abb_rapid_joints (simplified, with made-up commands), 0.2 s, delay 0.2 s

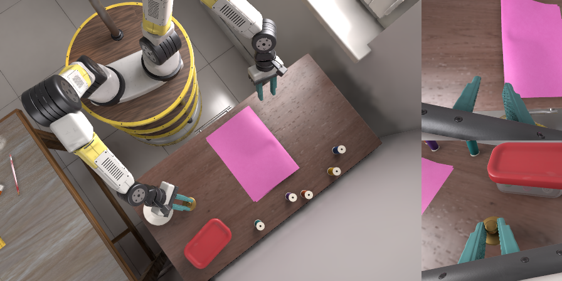R joints -17 25 -13 109 57 26 90, 674 -5 72, 45 46 -77, 71 -71 0, 22. L joints 21 -6 -25 123 19 39 118, 426 437 138, 47 -1 -88, -1 -100 0, 40. Camera 612 124 1188, -11 5 -99, 42 91 0
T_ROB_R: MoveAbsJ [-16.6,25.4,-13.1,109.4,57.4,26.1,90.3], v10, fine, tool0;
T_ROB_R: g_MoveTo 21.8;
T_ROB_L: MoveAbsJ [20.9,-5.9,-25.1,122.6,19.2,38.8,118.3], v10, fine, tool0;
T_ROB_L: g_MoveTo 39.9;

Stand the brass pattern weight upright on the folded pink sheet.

T_ROB_R: MoveAbsJ [-17.2,24.9,-13.8,109.1,56.3,26.6,91.7], v20, fine, tool0;
T_ROB_R: g_MoveTo 0.0;
